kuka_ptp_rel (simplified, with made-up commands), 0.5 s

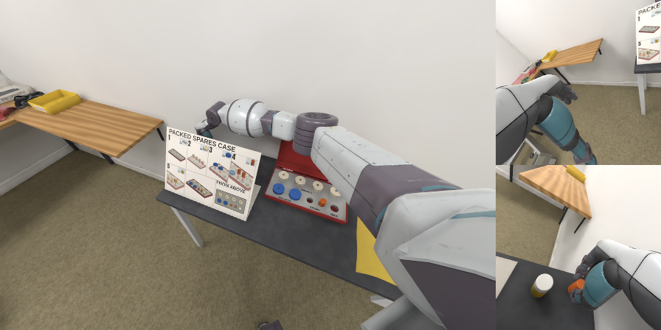R joints 87 23 -83 56 69 -42 7, 945 -93 851, 1 -2 -100, 88 48 0, 17, tips 22 39 153, 30 77 154, 5 77 154. L joints -7 52 54 131 69 -91 9, 422 550 1114, 0 0 -100, -100 0 0, 119, tips 21 13 152, 30 -130 154, 6 -130 154. Torso joints 516. Base. Head -22 48. Camera 163 -29 1486, 62 -25 -74, -38 -93 0

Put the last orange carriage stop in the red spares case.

R: PTP_REL {A1 0.21, A2 9.69, A3 -1.03, A4 13.90, A5 -0.33, A6 -1.44, A7 2.59}
R: GRIP(2.0)
R: SET_thumb({thumb_x -0.8, thumb_y 1.9, thumb_z -0.9})
L: PTP_REL {A1 0.04, A2 0.05, A3 0.00, A4 -0.05, A5 0.03, A6 0.01, A7 0.00}
